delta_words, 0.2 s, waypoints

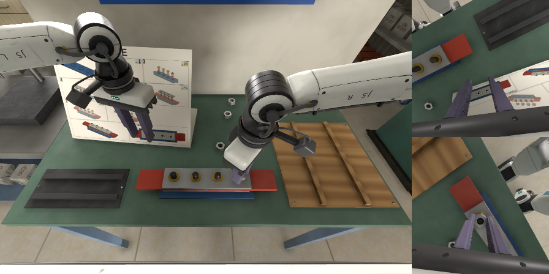R 92 435 209, 0 100 0, -66 0 -75, 26. L -179 395 310, 0 100 0, -95 0 30, 40. Base. Head 0 53. Camera 1309, 0 80 61, 100 0 0

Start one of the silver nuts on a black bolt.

R left 1 cw 28 close 26 L right 1 near 1 cw 1 E501500
